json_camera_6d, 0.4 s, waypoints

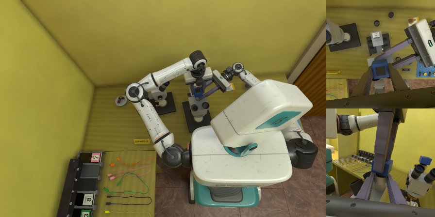R 200 -76 1073, -83 56 4, -48 -75 45, 36. L 189 -92 1035, 16 45 88, 98 -19 -8, 45. Base. Camera 1240, -16 -45 -88
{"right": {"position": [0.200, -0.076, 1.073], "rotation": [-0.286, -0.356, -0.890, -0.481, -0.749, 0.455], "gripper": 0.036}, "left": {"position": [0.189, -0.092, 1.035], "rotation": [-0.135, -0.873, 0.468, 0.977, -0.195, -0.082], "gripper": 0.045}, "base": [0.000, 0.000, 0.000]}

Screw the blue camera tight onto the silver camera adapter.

{"right": {"position": [0.200, -0.076, 1.073], "rotation": [-0.285, -0.351, -0.892, -0.485, -0.750, 0.450], "gripper": 0.032}, "left": {"position": [0.188, -0.093, 1.035], "rotation": [0.450, -0.827, 0.337, 0.880, 0.346, -0.325], "gripper": 0.035}, "base": [0.000, 0.000, 0.000]}
